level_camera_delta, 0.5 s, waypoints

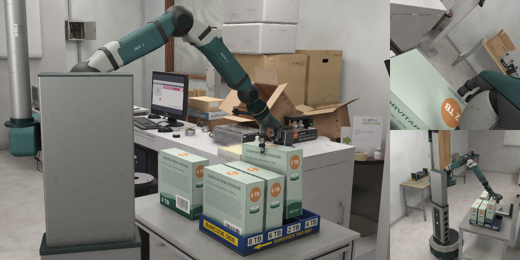R 290 381 1626, 8 99 -12, 82 0 57, 51, tips 17 1 125, 17 88 126, 6 45 63. Base. Camera 696, 0 19 98, 100 -1 0

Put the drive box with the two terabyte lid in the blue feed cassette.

R495511500501500501484t500542495i502457490m500499500 B500500500
